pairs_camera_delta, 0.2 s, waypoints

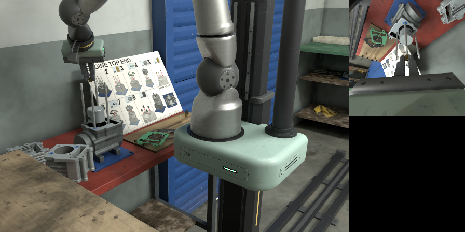R -255 -120 1032, -2 64 77, -100 2 -5, 9. Base. Camera 1273, -1 -94 -35

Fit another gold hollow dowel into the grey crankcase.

position x=+1 y=+3 z=+2 rotation rx=+0.0 ry=+0.1 rz=+0.0 grip=-9 | base forward=+0 left=+0 turn_left=+0.0
